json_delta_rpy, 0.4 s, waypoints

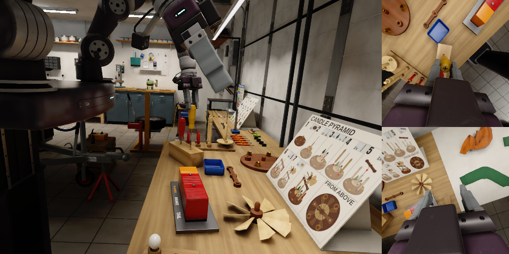R 439 -261 380, 56 -11 -82, -18 -98 0, 70. L 403 332 261, 16 -22 -96, -84 -54 -1, 27. Base. Camera 388 -634 386, 1 98 -22, 100 0 5

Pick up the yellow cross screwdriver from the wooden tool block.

{"right": {"position": {"x": -0.1, "y": -0.6, "z": -0.1}, "rotation": {"roll": -0.4, "pitch": -0.4, "yaw": -0.2}}, "left": {"position": {"x": -0.7, "y": 2.2, "z": -7.1}, "grip": 0.00}, "base": {"forward": 0.8, "left": -0.2, "turn_left": 0.0}}
